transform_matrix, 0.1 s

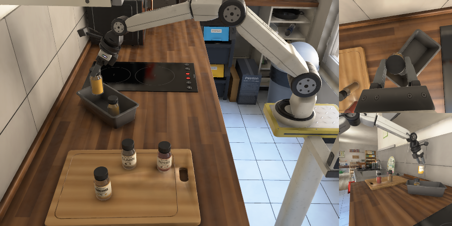R 788 -107 1123, 54 0 -84, 0 -100 -1, 36. Camera 546 858 1627, -2 -82 -58, -100 0 2
matrix: 0.840 0.001 0.543 0.788 -0.002 -1.000 0.005 -0.107 0.543 -0.005 -0.840 1.123; gripper: 0.036

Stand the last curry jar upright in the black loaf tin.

matrix: 0.839 -0.001 0.544 0.801 -0.003 -1.000 0.003 -0.160 0.544 -0.004 -0.839 1.114; gripper: 0.026
